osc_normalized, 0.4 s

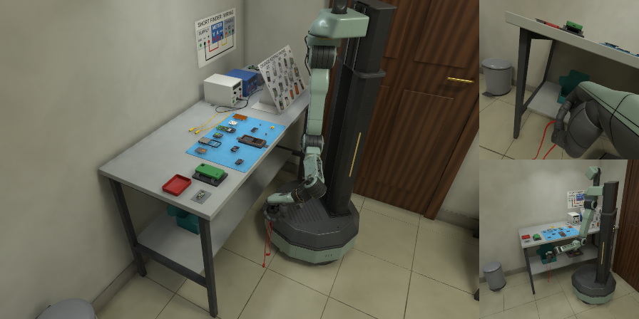R 406 420 621, 29 15 -94, 70 -71 11, 0, tips 23 47 129, 26 62 131, 8 54 76, -13 52 67. Base. Camera 706 1368 1668, -14 -80 -59, -98 18 -1

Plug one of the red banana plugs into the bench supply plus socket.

[0.000, 0.001, 0.217, 0.000, 0.000, 0.000, 1.00, 0.000, 0.000, 0.000, 0.000, 0.000, 0.000, 0.000, 0.000, 0.000, 0.000, 0.000, 0.000, 0.000, 0.000, 0.000]
